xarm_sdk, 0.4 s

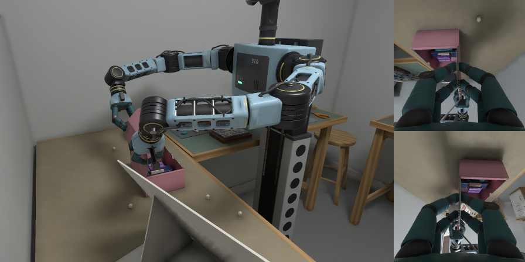R 581 -139 172, -2 64 -77, -100 -5 -2, 0, tips 19 -5 130, 19 7 131, -19 6 130, -19 -7 130. L 580 132 172, -2 -64 -76, 100 -5 2, 0, tips 19 4 130, 19 -9 131, -19 -7 131, -19 6 130. Base. Camera 736 806 521, -41 -84 -37, -90 43 1
right.set_servo_cartesian([580.6, -139.2, 171.9, -178.5, 40.0, -86.2])
right.set_gripper_position(0)
right.move_thumb(19.0, -5.1, 129.6)
right.move_index(18.6, 7.2, 130.6)
right.move_middle(-18.6, 5.8, 130.0)
right.move_ring(-18.6, -6.6, 130.3)
left.set_servo_cartesian([580.2, 132.2, 171.5, 178.5, 40.1, 86.3])
left.set_gripper_position(0)
left.move_thumb(18.7, 3.6, 130.3)
left.move_index(18.6, -8.6, 130.7)
left.move_middle(-18.6, -6.5, 130.6)
left.move_ring(-18.6, 5.8, 130.2)
base.move(0.0, 0.0, 0.0)

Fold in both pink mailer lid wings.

right.set_servo_cartesian([575.2, -139.8, 171.0, -178.2, 39.7, -94.0])
right.move_thumb(18.0, 17.8, 114.8)
right.move_index(18.6, -29.5, 101.6)
right.move_middle(-18.6, -29.0, 102.5)
right.move_ring(-18.6, 28.8, 102.2)
left.set_servo_cartesian([574.9, 133.3, 170.8, 178.6, 40.1, 94.4])
left.move_thumb(18.7, -21.9, 112.5)
left.move_index(18.6, 29.2, 101.6)
left.move_middle(-18.6, 29.3, 101.5)
left.move_ring(-18.6, -28.8, 102.4)
base.move(0.1, 0.1, 0.0)
